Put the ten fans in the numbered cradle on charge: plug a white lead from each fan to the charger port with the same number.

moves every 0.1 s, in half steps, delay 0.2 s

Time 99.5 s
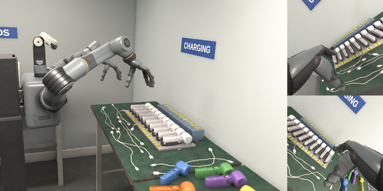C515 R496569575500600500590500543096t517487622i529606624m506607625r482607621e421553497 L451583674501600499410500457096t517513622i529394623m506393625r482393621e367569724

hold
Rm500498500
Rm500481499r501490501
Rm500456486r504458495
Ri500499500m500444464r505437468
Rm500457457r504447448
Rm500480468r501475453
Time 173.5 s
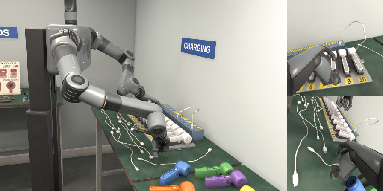C515 R523643530500600498537502593015t517525608i526568609m506543575r487541566e436559500 L520620603521591463415498447015t517476607i526432609m506456575r487460566e473552693

hold
R502500500t501503500i500497500
R506508501500494500500t500505500i499495500
R512518503500488500500
R518528504500486502500t500503500i500497500
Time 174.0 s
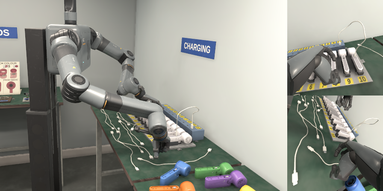C515 R523643529500600498537502593013t517526608i526567609m506543575r487541566e436559500 L520620603521591463415498447015t517476607i526432609m506456575r487460566e473552693

R521534506500484502500t501501499i500497498m500500499
R519536506500486500500t500498500i500499500m500501500
R512534503500490498500t500498500i500498500
R506528501t500502499i500496499m500500498r500500499
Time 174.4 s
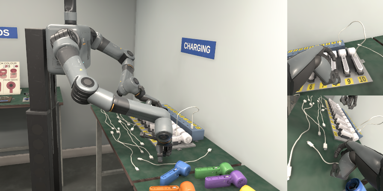C515 R527650531499600499525502597007t518529607i525562608m506544575r487541566e446563509 L520620603521591463415498447015t517476607i526432609m506456575r487460566e473552693

R502522500500498500500t500501500i500500499m500499500r500500501
R500518500t500501500i500502500
R502510500m500500501r500500501
hold
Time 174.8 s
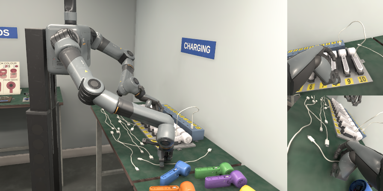C515 R528656531499600499522501597006t518530607i525561608m506543574r487541567e450565513 L520620603521591463415498447015t517476607i526432609m506456575r487460566e473552693

Rt499500501
Ri500502501
hold
Rt499502501i500499501
R498504498t500504501i500496501
R496504496
Rt500503500i500495500
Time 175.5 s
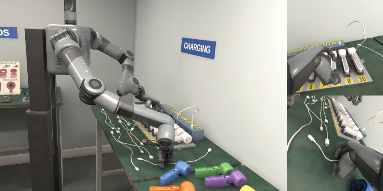C515 R528655531499600499522501597005t517531607i525562608m506544575r487541567e450565514 L520620603521590463415498447015t517476607i526432609m506456575r487460566e473552693

Rt500503500i500495500
Ri500495500
Rt500502500i500496500 L500500500
Rt500503501i500496501
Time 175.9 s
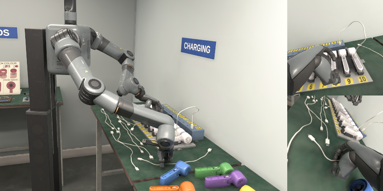C515 R528655530499600499522501597000t517535607i525555608m506544575r487541567e450565513 L520620603521590463415498447015t517476607i526432609m506456575r487460566e473552693

Ri500496500
Rt500503501i500496500
Rt500504500i500496499
R498502498i500496499 L500500500
